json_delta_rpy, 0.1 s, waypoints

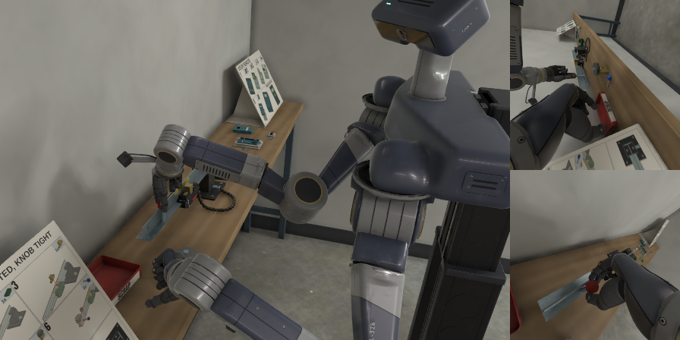R 600 -42 135, 0 0 -100, 53 -85 0, 22, tips 14 26 125, 24 64 126, 7 64 126, -10 40 66, -21 39 59. L 480 248 114, 71 0 -71, -2 100 -2, 20, tips 15 -22 124, 15 -71 125, 7 -44 74, -10 -40 66, -21 -39 59. Base. Camera 157 867 721, 20 -88 -44, -97 -24 5

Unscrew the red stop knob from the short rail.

{"right": {"position": {"x": -0.1, "y": 0.4, "z": -0.4}, "rotation": {"roll": 0.2, "pitch": 0.3, "yaw": 3.0}, "grip": 0.05, "thumb": {"thumb_x": 3.1, "thumb_y": 20.6, "thumb_z": -6.7}, "index": {"index_x": -1.0, "index_y": -7.1, "index_z": -3.0}, "middle": {"middle_x": -1.2, "middle_y": -8.1, "middle_z": -4.1}, "ring": {"ring_x": 0.0, "ring_y": 0.0, "ring_z": -2.5}, "little": {"little_x": 0.5, "little_y": 0.5, "little_z": -2.5}}, "left": {"position": {"x": -0.6, "y": 0.2, "z": 0.4}, "rotation": {"roll": 0.0, "pitch": -0.5, "yaw": 0.1}, "thumb": {"thumb_x": 0.1, "thumb_y": 0.1, "thumb_z": 0.0}, "index": {"index_x": -0.1, "index_y": -0.1, "index_z": 0.0}, "little": {"little_x": -0.6, "little_y": -0.1, "little_z": -0.4}}, "base": {"forward": 0.0, "left": 0.2, "turn_left": 0.0}}
